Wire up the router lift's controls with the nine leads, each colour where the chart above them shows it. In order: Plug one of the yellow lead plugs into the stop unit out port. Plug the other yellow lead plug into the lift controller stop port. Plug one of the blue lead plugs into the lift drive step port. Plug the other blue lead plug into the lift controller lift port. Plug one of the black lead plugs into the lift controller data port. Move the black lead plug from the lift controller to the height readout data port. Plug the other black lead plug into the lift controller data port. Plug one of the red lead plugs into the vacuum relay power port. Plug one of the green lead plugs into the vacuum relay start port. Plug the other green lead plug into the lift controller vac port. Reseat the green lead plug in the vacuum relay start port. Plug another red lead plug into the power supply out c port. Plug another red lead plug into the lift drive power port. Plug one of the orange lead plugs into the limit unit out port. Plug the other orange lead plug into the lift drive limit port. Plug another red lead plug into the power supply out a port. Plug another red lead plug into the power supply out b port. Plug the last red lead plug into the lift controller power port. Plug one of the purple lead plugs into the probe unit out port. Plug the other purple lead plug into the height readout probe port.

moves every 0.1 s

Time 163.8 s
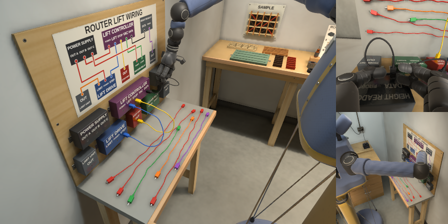C536 R498640517477597502455491411025t500476659i515523660m485523660e607514561

hold
hold
hold
hold
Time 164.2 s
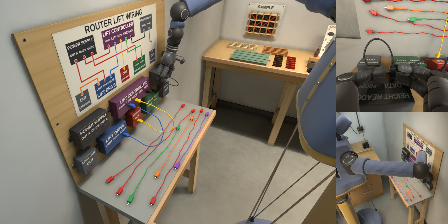C536 R498640517477597502455491411025t500476659i515523660m485523660e607514561

hold
hold
hold
hold
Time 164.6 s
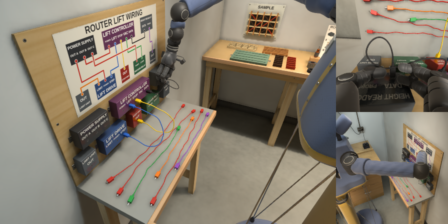C536 R498640517477597502455491411025t500476659i515523660m485523660e607514561

hold
hold
hold
hold
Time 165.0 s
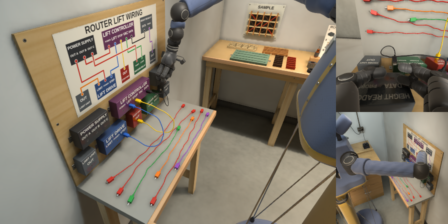C536 R498640517477597502455491411025t500476659i515523660m485523660e607514561

hold
hold
hold
hold
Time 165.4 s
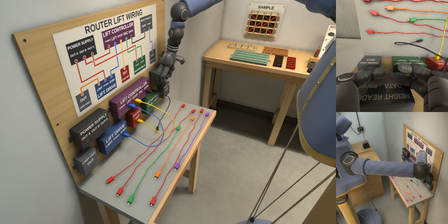C536 R498640517477597502455491411025t500476659i515523660m485523660e607514561

hold
hold
R505496497
R511493494e507496502
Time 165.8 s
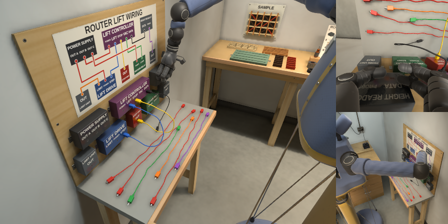C536 R498639517477597502455491411025t500476659i515523660m485523660e607514562

R518490489
R524489483501498500500
R528496476501494499500
R528506469501490499500e505503502
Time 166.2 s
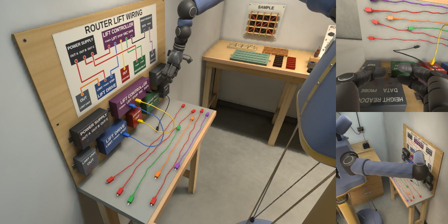C536 R507636511477597502458492410025t500476659i515523660m485523660e612512563

R524516465502486499500e497506500
R520521464502483499500e491509498
R515523465502482499500
R511523467502481499500
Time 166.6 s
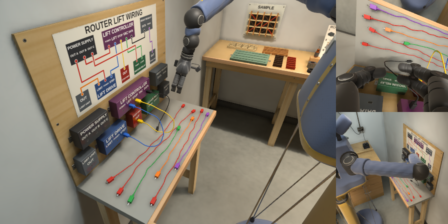C536 R516645497478598500480495402025t500476659i515523660m485523660e608515562

R507523470502481499500
R504523472503481500500
R501524475503481500500
R497523476502482500500e480512492
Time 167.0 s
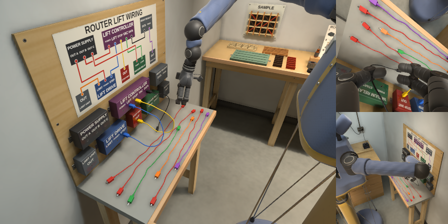C536 R517655485479598498507499400025t500476659i515523660m485523660e599520559

R494523478502482500500
R492522479502481501500
R490522481502481501500
R488522483503482501500
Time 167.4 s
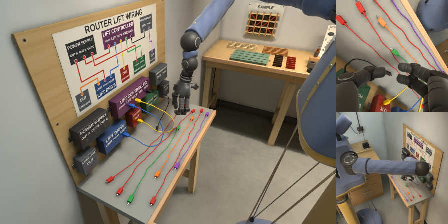C536 R514666477480598495534502406025t500476659i515523660m485523660e590525555

R483522485503482501500
R478522487502482502500e478512488
R471519493502483502500
R467517498502485501500
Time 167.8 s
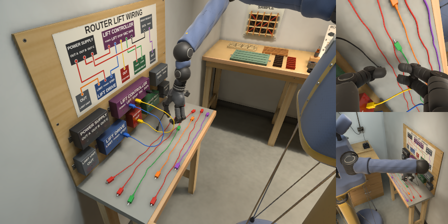C536 R504675472480598493557506418025t500476659i515523660m485523660e579530548

R467516500501490501500
R471515499500495501500e482511489
R477515497
R481515495
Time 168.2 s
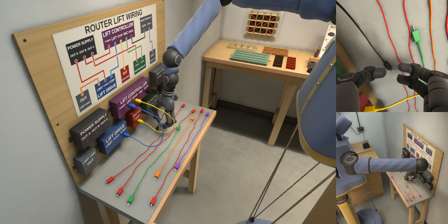C536 R492683472480598491565507424025t500476659i515523660m485523660e571534543

R487512494
R492508496
hold
hold
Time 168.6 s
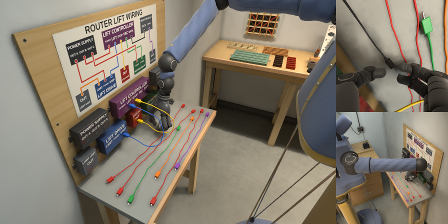C536 R488687471480598491565507424025t500476659i515523660m485523660e568538540

hold
R500499499
hold
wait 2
R498503498
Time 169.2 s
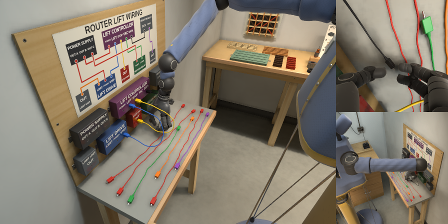C536 R488687471480598492565507424025t500476659i515523660m485523660e568538540

R495507497500499500500
R496511497
R499511498
R503507498
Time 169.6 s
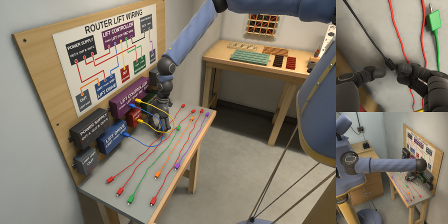C536 R486692470480598491566507425025t500476659i515523660m485523660e566541538

R505501498
R506498498
R507497498
R506496498e500497500
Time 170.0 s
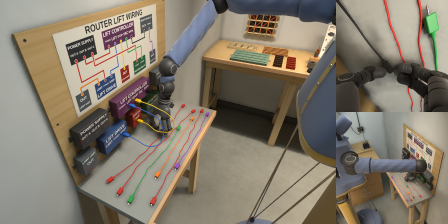C536 R488692470480598491566507425025t500476659i515523660m485523660e567542539

R505496498e501498501
R505496498e502498502
R507497498e503502502
R506497498e503501502
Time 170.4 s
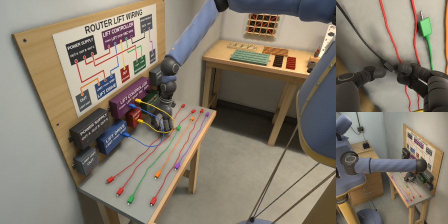C536 R490691469480598491566507425025t500476659i515523660m485523660e568540540

R507499497
R507499497
R508500497
R507500498
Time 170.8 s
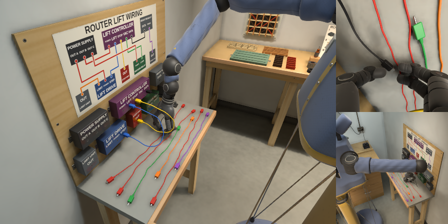C536 R493691469480598491566507425024t500476658i515523660m485523660e569540541

R505499498
R503496499
R500492500500498500500
R498491503500493499500e506501505
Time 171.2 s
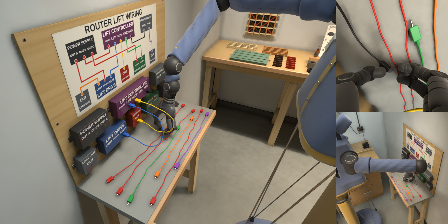C536 R494690469480598491566507426024t500476658i515523660m485523660e570539542

R498493506499487498500e510508507
R498494509498483497500
R497494510497482497500
R497495508498484497500
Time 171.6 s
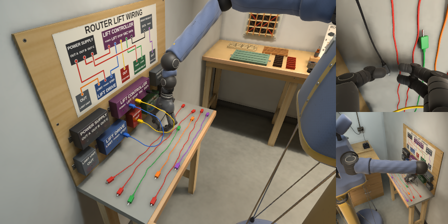C536 R493687472486598485581503442024t500476659i515523660m485523660e573539544

R498496505499488498500
R499497502499493499500
R500498500
hold
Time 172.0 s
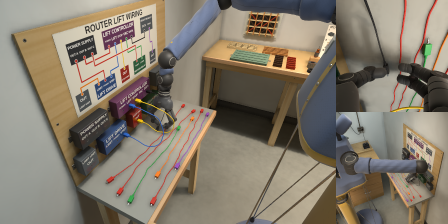C536 R493687474490598481588500452024t500476659i515523660m485523660e572538544

hold
hold
hold
R497500497502505499500
R494502495503510498500
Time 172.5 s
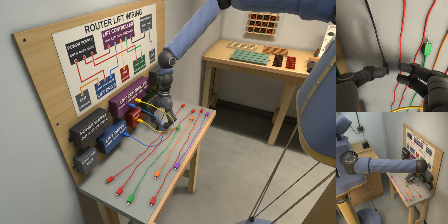C536 R492687474489598483586500449024t500476659i515523660m485523660e572538543

R491504492505514497500
R489505492506516496500
R490506491505514496500
R493508494503510497500
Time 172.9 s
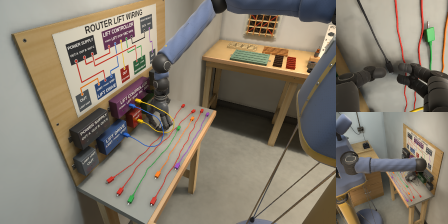C536 R488690471492599491574500433024t500476659i515523660m485523660e564541537

R498509496502506498500e491507491
R502508499e494506494
R506505497e498504498
R509501496
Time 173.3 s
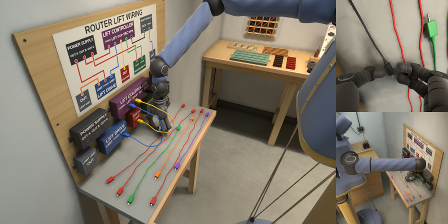C536 R488693471493600493570500429024t500476658i515523660m485523660e561543534

R511499495
R511498496
R508496497
R504493498
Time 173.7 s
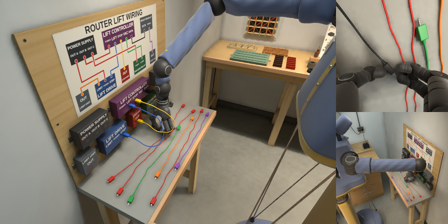C536 R492693469493600493570500429024t500476659i515523660m485523660e563543536

R502488499
R502485499
R506485499
R510488499
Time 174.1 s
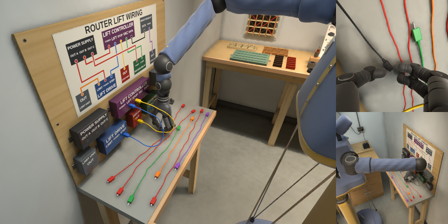C536 R493688469493600493570500429024t500476659i515523660m485523660e564540537

R512492499
R511495498
R507498499
hold
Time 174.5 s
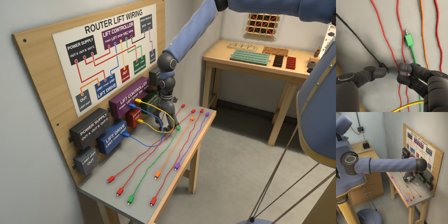C536 R497686469493600493570500429024t500476659i515523660m485523660e567539539

hold
hold
hold
R496499503502497499500
R492501507503494497500
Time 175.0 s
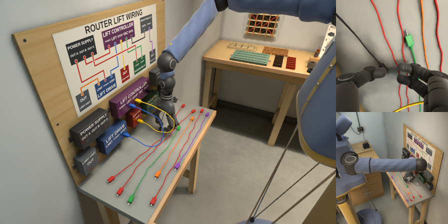C536 R497686470494600494571500430024t500476659i515523660m485523660e566539539

R488505507503494497500e484498486
R487508506503496498500
R490510503
R496512500
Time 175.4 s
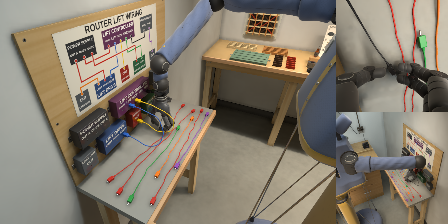C536 R492690473497600497576500434024t500476659i515523660m485523660e561539534

R501510499
R504507499
R507503499
R510501498
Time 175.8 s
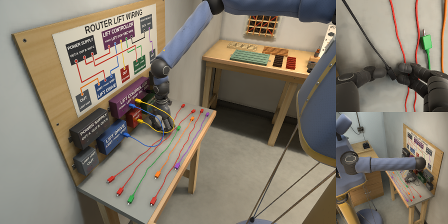C536 R493694473497600497575500434024t500476659i515523660m485523660e561542534

R512499498
R512499498
R510496498
R506493498
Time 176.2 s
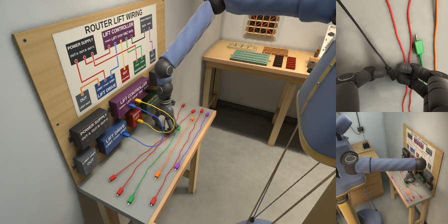C536 R498693473497600497575500434024t500476659i515522660m485523660e563542536

R503489499
R501486499
R503485498
R507486496e502492502
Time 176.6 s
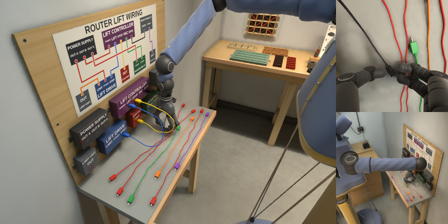C536 R499689473497600497575500434024t500476659i515523660m485523660e564539537

R510490495e502494502
R510494496
R508498497
hold
